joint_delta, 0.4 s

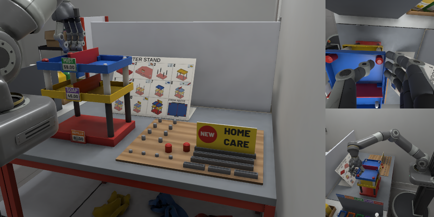R joints 13 53 68 71 -81 101 18, 673 237 348, 4 0 -100, 100 -1 4, 27, tips 0 -26 176, 30 24 178, 0 24 178, -30 24 178. Torso joints 822. Base. Camera -369 -525 491, 90 30 -33, 31 -95 -1

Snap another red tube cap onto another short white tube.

R500500500500500500500487t500508500i500494500m500494500r500494500 B500500500
